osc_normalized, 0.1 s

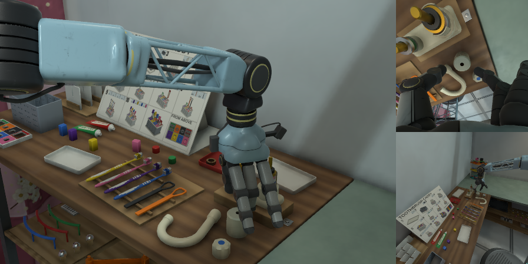R 785 -262 93, 0 0 -100, -9 -100 0, 63, tips 0 -48 176, 30 124 157, 0 38 178, -30 124 157. Camera 347 -1058 683, 36 83 -44, 92 -40 0

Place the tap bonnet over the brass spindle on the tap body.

[0.000, 0.000, 0.000, 0.000, 0.000, 0.000, 0.21, 0.000, 0.015, 0.003, 0.000, 0.000, 0.000, 0.000, 0.008, -0.001, 0.000, 0.000, 0.000]
